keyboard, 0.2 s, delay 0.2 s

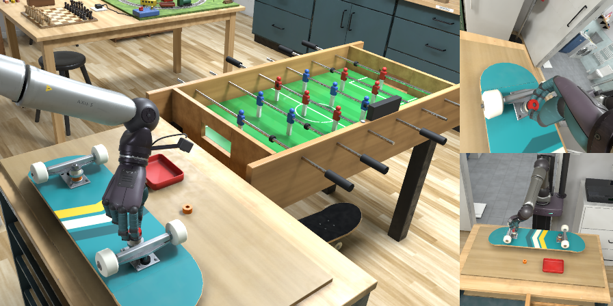R -160 663 764, 0 100 0, -15 0 -99, 17, tips 15 30 124, 23 62 125, 6 60 125, -9 41 57, -21 41 52. Camera 774, 3 52 85, 100 -6 0

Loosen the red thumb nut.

> d1 q23 x15
